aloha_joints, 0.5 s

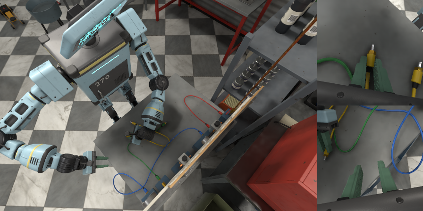R joints 44 84 -54 117 99 -37 -37, 404 -330 123, 37 54 -76, 82 -57 -1, 29. L joints 67 -5 -79 58 93 -81 -89, 349 -133 18, -52 -35 -78, -57 82 2, 15. Torso joints 499. Base. Camera 717 -178 1096, -33 28 -90, 69 72 -3
[1.174, -0.086, -1.379, 1.008, 1.617, -1.411, -1.550, 0.13, 0.770, 1.458, -0.948, 2.037, 1.730, -0.641, -0.638, 0.27, 0.499, 0.000, 0.000, 0.000]

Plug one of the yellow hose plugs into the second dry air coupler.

[1.172, 0.069, -1.343, 1.297, 1.601, -1.384, -1.325, 0.00, 0.770, 1.458, -0.948, 2.038, 1.728, -0.642, -0.636, 0.27, 0.499, 0.000, 0.000, 0.000]
